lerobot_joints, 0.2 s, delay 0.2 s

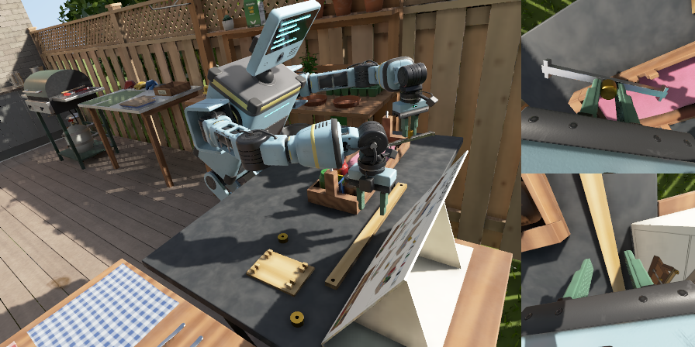R joints 125 28 -87 56 90 -94 -62, 671 -264 875, 0 0 -100, 100 -1 0, 49. L joints 127 24 -83 68 90 -100 6, 633 171 916, 0 1 -100, -61 -79 0, 23. Torso joints 317. Base. Camera 966 -983 1425, -61 64 -47, 77 62 -17
{"right_j1.pos": 124.9, "right_j2.pos": 28.0, "right_j3.pos": -87.3, "right_j4.pos": 55.8, "right_j5.pos": 89.6, "right_j6.pos": -94.0, "right_j7.pos": -61.8, "right_grip.pos": 45, "left_j1.pos": 126.8, "left_j2.pos": 23.8, "left_j3.pos": -83.0, "left_j4.pos": 67.8, "left_j5.pos": 89.8, "left_j6.pos": -99.5, "left_j7.pos": 6.5, "left_grip.pos": 21, "t1.pos": 317.1, "forward.pos": 0.0, "left.pos": 0.0, "turn_left.pos": 0.0}

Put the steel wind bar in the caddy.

{"right_j1.pos": 124.7, "right_j2.pos": 28.0, "right_j3.pos": -87.3, "right_j4.pos": 55.9, "right_j5.pos": 89.5, "right_j6.pos": -93.8, "right_j7.pos": -61.7, "right_grip.pos": 45, "left_j1.pos": 126.9, "left_j2.pos": 25.1, "left_j3.pos": -83.2, "left_j4.pos": 75.3, "left_j5.pos": 91.0, "left_j6.pos": -99.3, "left_j7.pos": -2.2, "left_grip.pos": 0, "t1.pos": 318.7, "forward.pos": -0.1, "left.pos": 0.0, "turn_left.pos": 0.0}
